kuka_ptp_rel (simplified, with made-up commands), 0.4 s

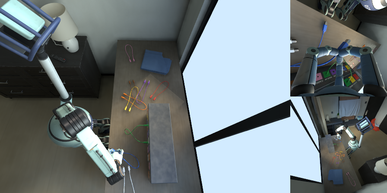R joints 58 30 101 22 76 -145, 232 -291 150, -7 54 -84, 29 82 50, 2, tips 0 -8 133, 8 4 128, -6 7 134. Torso joints 217. Base. Camera 369 -411 1208, 13 43 -89, 98 -20 5

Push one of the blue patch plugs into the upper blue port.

PTP_REL {A1 3.16, A2 -1.53, A3 2.05, A4 5.41, A5 1.09, A6 2.22}
GRIP(0.0)
